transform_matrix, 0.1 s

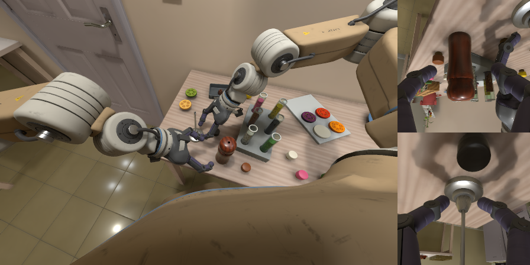R 341 -115 44, 8 48 -87, -98 18 0, 35, tips 0 -26 146, 0 25 147. L 232 -87 100, 0 -67 -75, 100 -1 0, 69, tips 0 43 146, 0 -43 147. Base. Head -18 59. Camera 89 -22 470, 49 -16 -86, -30 -95 0
right matrix: -0.157 -0.984 0.084 0.341 -0.860 0.178 0.479 -0.115 -0.486 0.003 -0.874 0.044; gripper: 0.035; thumb: 0.000 -0.026 0.146; index: 0.000 0.025 0.147
left matrix: 0.009 1.000 -0.004 0.232 0.746 -0.009 -0.665 -0.087 -0.665 0.003 -0.746 0.100; gripper: 0.069; thumb: 0.000 0.043 0.146; index: 0.000 -0.043 0.147
base: 0.000 0.000 0.000
head: -0.308 1.031

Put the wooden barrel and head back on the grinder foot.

right matrix: -0.088 -0.993 0.079 0.341 -0.882 0.115 0.457 -0.141 -0.463 -0.030 -0.886 0.054; gripper: 0.037; thumb: 0.000 -0.027 0.146; index: 0.000 0.027 0.147
left matrix: 0.008 1.000 -0.003 0.223 0.745 -0.008 -0.667 -0.096 -0.667 0.003 -0.745 0.101; gripper: 0.070; thumb: 0.000 0.044 0.146
head: -0.308 1.029
